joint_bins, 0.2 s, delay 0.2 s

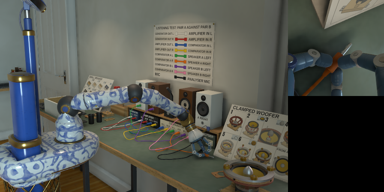R joints 44 73 35 58 97 -54 -27, 628 -434 16, 12 -59 -80, -77 -57 31, 12, tips 0 -15 133, 10 6 131, -12 9 133. Torso joints 527. Base. Camera -591 -1372 642, 63 75 -20, 77 -64 0

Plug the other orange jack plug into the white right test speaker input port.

136 114 130 151 123 139 124 0 128 128 128 129 128 128 128 128 128 128 128 128 128
